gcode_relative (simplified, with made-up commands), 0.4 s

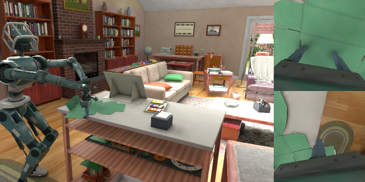R 616 -209 18, 2 0 -100, -1 -100 0, 0. L 547 65 15, 9 0 -100, 1 -100 0, 90. Base. Camera 1056 -1677 608, -4 97 -26, 100 4 2

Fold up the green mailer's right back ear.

T1 G91 G1 X7.6 Y12.9 Z-2.9 A0.0 B-1.4 C1.0 S0.3
T2 G91 G1 X0.0 Y0.0 Z0.0 A0.0 B0.0 C0.0 S90.0
